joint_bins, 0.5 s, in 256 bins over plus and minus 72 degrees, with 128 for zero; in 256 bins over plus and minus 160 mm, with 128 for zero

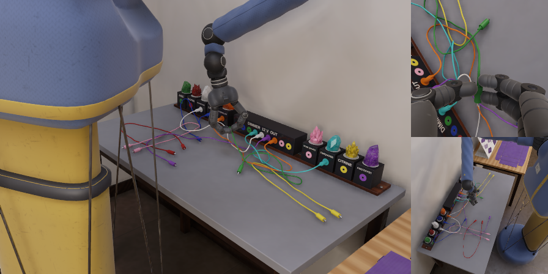R joints 83 35 -122 114 -75 -23 57, 569 -264 101, 1 -27 -96, -41 88 -25, 2, tips 0 -15 158, 15 7 160, -15 12 160. Torso joints 919. Base. Camera -837 -649 723, 86 30 -41, 34 -94 2

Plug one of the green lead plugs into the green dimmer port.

129 115 127 90 127 163 163 0 128 128 128 128 128 128 128 128 128 128 128 128 128
